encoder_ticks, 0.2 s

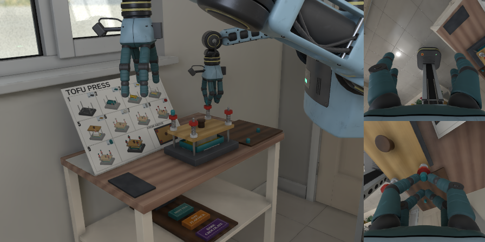R joints 49 102 -55 112 -85 81 -100, 358 -474 166, 0 0 -100, 38 -92 0, 11, tips 19 -15 131, 19 12 131, -19 7 131, -19 -5 131. L joints 118 24 -99 80 -65 98 -34, 495 86 347, 0 0 -100, 0 -100 0, 112, tips 19 66 131, 19 -66 131, -19 -66 131, -19 66 131. Torso joints 687. Base. Camera 335 778 489, 11 -95 -31, -99 -10 -3
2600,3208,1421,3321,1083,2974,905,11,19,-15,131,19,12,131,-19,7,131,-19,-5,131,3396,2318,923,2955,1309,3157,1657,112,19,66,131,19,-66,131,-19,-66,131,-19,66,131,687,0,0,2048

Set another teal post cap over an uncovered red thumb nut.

2599,3207,1420,3320,1082,2972,904,16,19,-18,131,19,16,131,-19,10,131,-19,-8,131,3396,2317,923,2955,1309,3157,1657,112,19,66,131,19,-66,131,-19,-66,131,-19,66,131,687,0,0,2048
